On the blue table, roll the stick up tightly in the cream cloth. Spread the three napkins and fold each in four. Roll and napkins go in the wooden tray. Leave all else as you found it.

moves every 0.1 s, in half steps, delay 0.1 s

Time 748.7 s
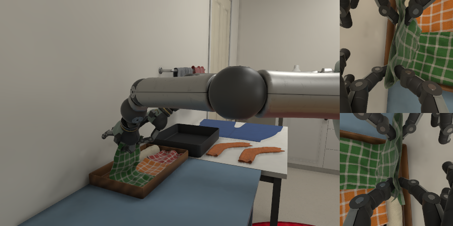C511 R467571476432571483428440536000t500492646i523578645m500509648r477583643e588517510 L456572456472572564572560465000t500505644i523422645m500488648r477422645e529511354

R527518490497500495500 L525518491497502495500e499506496
R521514492497500495500 L521518492e501504496
R515512495e498502498 L515512495499500496500
hold
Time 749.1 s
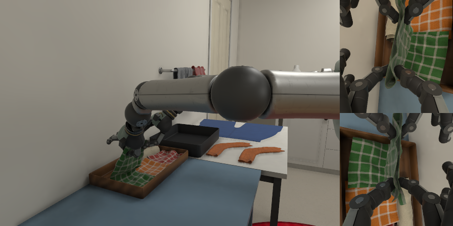C511 R471575474435574481426444537000t500492646i523578645m500509648r477583643e589518512 L461576453475573563574557463000t500505644i523422645m500488648r477422645e530512351

R504498501
hold
hold
hold
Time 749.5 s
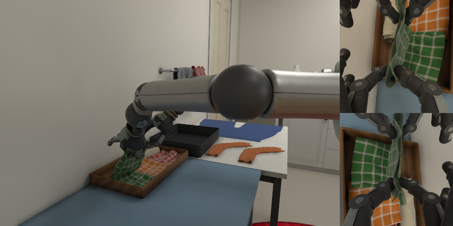C511 R472575473435574481426444537000t500492646i523578645m500509648r477583643e589518512 L461576453476574563574556463000t500505644i523422645m500488648r477422645e530512351

hold
R502500500
R500500500
hold
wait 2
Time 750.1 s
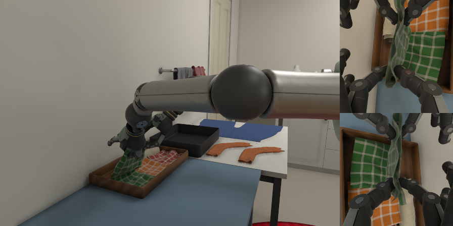C511 R471575473435574481426444537000t500492646i523578645m500509648r477583643e589518511 L461576453476574563574556463000t500505644i523422645m500488648r477422645e530512351

R510502498500500498500 L508504498
R514506497499500496500 L513506495498500498500
R519510494497500497500 L519510492497498495500
R523514491497500495500 L523512491497498495500
R525516491496500493500 L525516491497500495500
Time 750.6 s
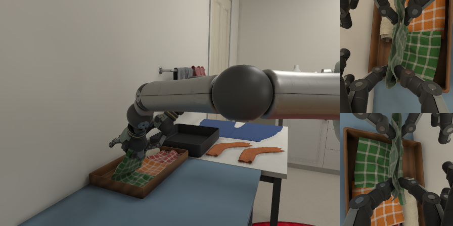C511 R474577472437575480424447538000t500492646i523578645m500509648r477583643e590518513 L464578452477575562576553463000t500505644i523422645m500488648r477422645e530512350

R523518491496500493500 L522518489496500493500
R523520491496500493500 L523520491496500493500
R521520492496500493500 L519518494496500493500
R517518494497500495500 L515516495497502495500
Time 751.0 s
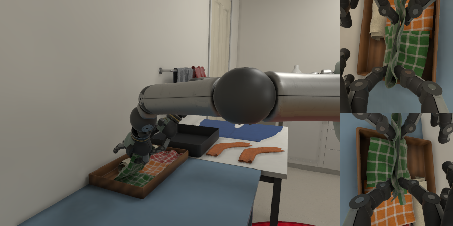C511 R478581470441578478421452539000t500492646i523578645m500509648r477583643e590520513 L468582450481578560579548461000t500505644i523422645m500488648r477422645e530513349

R514514497497500497500 L511512496497502497500
L508506498
hold
hold
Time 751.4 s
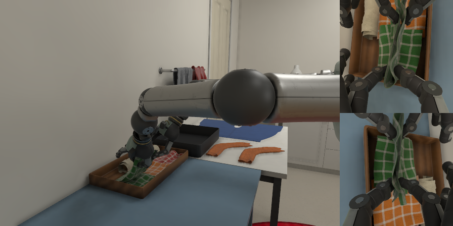C511 R480583469443579477420454540000t500492646i523578645m500509648r477583643e590521514 L470584449484579559579546460000t500505644i523422645m500488648r477422645e530513349

hold
R504508499500500498500 L502508500500500498500
R506516499499500494500 L504516499497500495500
R506526499496500493500 L504526501496500493500
R504532501496500493500 L502532502496500493500
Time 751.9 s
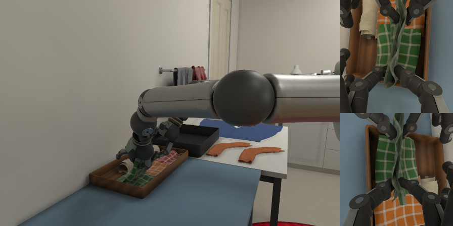C511 R481585469446580476419457540000t500492646i523578645m500509648r477583643e589522512 L470586449486580558581543459000t500505644i523422645m500488648r477422645e530514351

R500536502496500491500 L500536500494498491500
R497534503494500489500 L497534503494498489500
R495530505494500489500 L493532506496500491500
R493528506496500491500 L491528506496500493500
